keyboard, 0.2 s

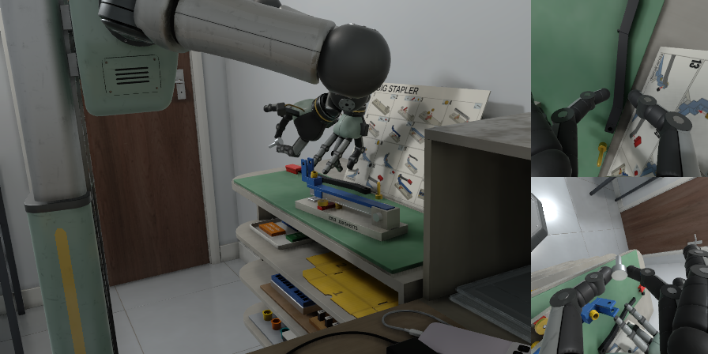R 21 230 1209, -60 50 63, -8 -81 58, 14, tips 0 -17 144, 23 81 144, 0 15 146, -23 78 145. L 198 351 1427, -15 98 14, 78 4 62, 22, tips 0 20 145, 23 -103 129, 0 -19 146, -23 -101 131. Base. Camera 1203, -2 25 97, 100 6 0

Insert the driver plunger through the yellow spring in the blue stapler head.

R> a5 f2 s2 i2 q7 l14 x14 L> a1 f5
